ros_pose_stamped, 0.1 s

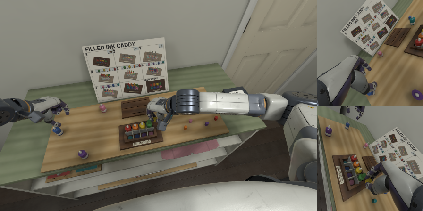R 444 -74 922, 4 4 -100, 77 63 6, 6, tips 15 36 124, 24 56 125, 6 58 125, -10 42 56, -22 42 51. L 502 292 964, 0 0 -100, -91 42 0, 24, tips 15 -19 124, 15 -74 126, 6 -43 74, -10 -40 66, -22 -40 59. Base. Camera 123 -16 1448, 59 -13 -80, -22 -98 0
right_pose: {position: {x: 0.4437, y: -0.0740, z: 0.9217}, orientation: {x: 0.427, y: 0.904, z: 0.027, w: 0.010}}
right_gripper: {position: 0.0061}
right_thumb: {thumb_x: 0.0149, thumb_y: 0.0363, thumb_z: 0.1239}
right_index: {index_x: 0.0242, index_y: 0.0564, index_z: 0.1252}
right_middle: {middle_x: 0.0060, middle_y: 0.0583, middle_z: 0.1250}
right_ring: {ring_x: -0.0097, ring_y: 0.0417, ring_z: 0.0563}
right_little: {little_x: -0.0220, little_y: 0.0420, little_z: 0.0510}
left_pose: {position: {x: 0.5015, y: 0.2917, z: 0.9645}, orientation: {x: 0.537, y: -0.843, z: -0.001, w: 0.001}}
left_gripper: {position: 0.0244}
left_thumb: {thumb_x: 0.0150, thumb_y: -0.0194, thumb_z: 0.1240}
left_index: {index_x: 0.0151, index_y: -0.0744, index_z: 0.1256}
left_middle: {middle_x: 0.0063, middle_y: -0.0433, middle_z: 0.0740}
left_ring: {ring_x: -0.0098, ring_y: -0.0403, ring_z: 0.0662}
left_little: {little_x: -0.0216, little_y: -0.0395, little_z: 0.0591}
base: {forward: 0.0000, left: 0.0000, turn_left: 0.000}

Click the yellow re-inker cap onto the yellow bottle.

right_pose: {position: {x: 0.4551, y: -0.0284, z: 0.9188}, orientation: {x: 0.427, y: 0.904, z: 0.028, w: 0.012}}
right_gripper: {position: 0.0000}
right_thumb: {thumb_x: 0.0175, thumb_y: 0.0507, thumb_z: 0.1187}
right_index: {index_x: 0.0218, index_y: 0.0489, index_z: 0.1223}
right_middle: {middle_x: 0.0054, middle_y: 0.0506, middle_z: 0.1212}
right_ring: {ring_x: -0.0107, ring_y: 0.0436, ring_z: 0.0554}
right_little: {little_x: -0.0217, little_y: 0.0421, little_z: 0.0508}
left_pose: {position: {x: 0.5014, y: 0.2918, z: 0.9643}, orientation: {x: 0.537, y: -0.844, z: 0.000, w: 0.001}}
left_gripper: {position: 0.0245}
left_thumb: {thumb_x: 0.0151, thumb_y: -0.0193, thumb_z: 0.1241}
left_index: {index_x: 0.0150, index_y: -0.0742, index_z: 0.1255}
left_middle: {middle_x: 0.0063, middle_y: -0.0436, middle_z: 0.0736}
left_ring: {ring_x: -0.0098, ring_y: -0.0402, ring_z: 0.0660}
left_little: {little_x: -0.0217, little_y: -0.0397, little_z: 0.0592}
